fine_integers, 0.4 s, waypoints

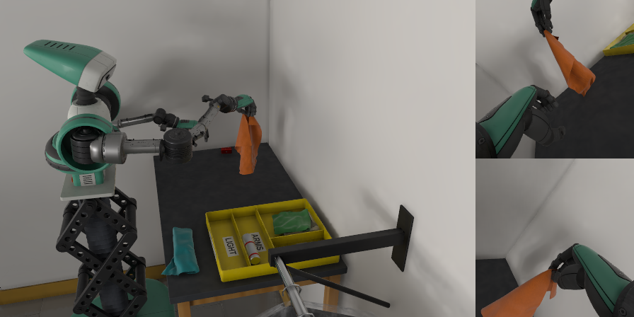R 637 147 333, 41 34 -85, 66 53 53, 0, tips 15 50 122, 22 58 126, 4 44 124, -13 47 122, -28 49 109. L 443 296 153, 44 -8 -90, -88 17 -44, 41, tips 15 -19 124, 21 -75 125, 4 -74 125, -13 -75 122, -27 -77 109. Base. Camera 246 -1619 1069, 17 87 -47, 98 -20 -3
63653,14714,33292,12104,25444,7382,0,1491,4972,12220,2193,5845,12644,384,4350,12381,-1262,4729,12196,-2802,4900,10930,44347,29637,15251,-17827,21631,-5043,4054,1508,-1898,12408,2104,-7468,12530,394,-7437,12521,-1275,-7488,12159,-2724,-7669,10928,0,0,0

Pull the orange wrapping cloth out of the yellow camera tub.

62667,14804,28700,13171,25433,6145,0,1577,5508,12002,2049,4890,12329,388,4352,12387,-1261,4779,12195,-2790,4926,10928,43160,30699,14397,-18131,21734,-4613,4006,1530,-1900,12386,2031,-7414,12551,394,-7432,12525,-1277,-7471,12157,-2728,-7652,10929,-5,12,1
